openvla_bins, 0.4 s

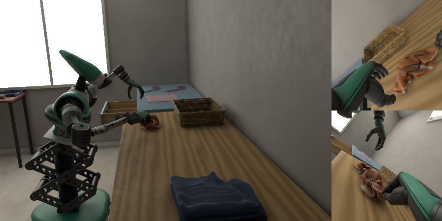R -135 78 1991, 30 60 75, 29 -80 53, 0, tips 14 43 124, 21 49 125, 4 54 127, -12 47 121, -27 49 109. L -214 -92 2204, 4 97 25, -100 5 -6, 60, tips 15 -10 124, 21 -84 125, 4 -84 125, -12 -84 121, -28 -86 109. Base. Camera 1393, -4 -97 -24

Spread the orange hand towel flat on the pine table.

126 121 122 128 128 128 1 128 128 128 128 128 128 128 128 128 128 128 128 128 128 128 128 128 128 128 128 128 159 128 128 128 128 128 128 128 128 128 128 128 128 128 128 128 128 128 128
